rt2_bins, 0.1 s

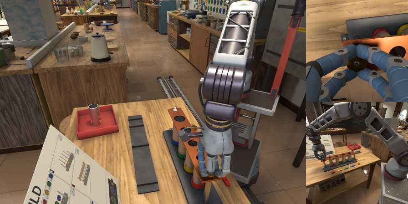R 941 118 147, 0 0 -100, -77 -64 0, 0, tips 19 -5 145, 18 4 145, -18 7 145, -18 -7 145. Base. Camera 1343 219 572, -71 -51 -48, -57 82 -2

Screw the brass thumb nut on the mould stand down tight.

0 128 128 128 128 128 119 255 128 128 128 128 128 128 128 128 128 128 128 128 128 128 128
